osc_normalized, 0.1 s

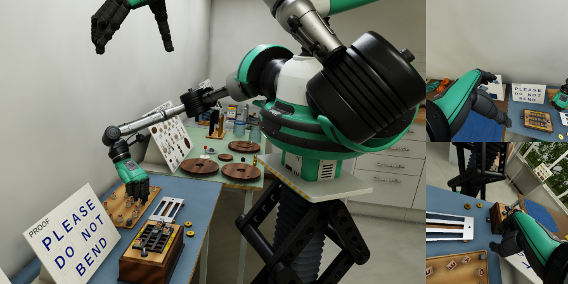R 408 -257 106, -5 1 -100, -52 86 3, 10, tips 15 29 124, 15 65 126, 7 43 74, -10 40 66, -22 39 59. L 453 83 595, 0 -35 -94, -100 0 0, 96, tips 15 12 123, 21 -106 124, 4 -106 125, -13 -107 122, -28 -104 102. Base. Camera 524 677 611, -34 -89 -31, -94 34 6

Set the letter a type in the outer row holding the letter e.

[0.023, -0.085, -0.075, -0.004, -0.006, -0.088, 0.79, 0.000, 0.000, 0.000, 0.000, 0.000, 0.000, 0.000, 0.000, 0.000, 0.000, 0.000, 0.000, 0.000, 0.000, 0.000, 0.000, 0.000, 0.000, 0.000, 0.000, 0.000, -1.00, 0.000, 0.000, 0.000, 0.000, 0.000, 0.000, 0.000, 0.000, 0.000, 0.000, 0.000, 0.000, 0.000, 0.000, 0.000, 0.000, 0.000, 0.000]
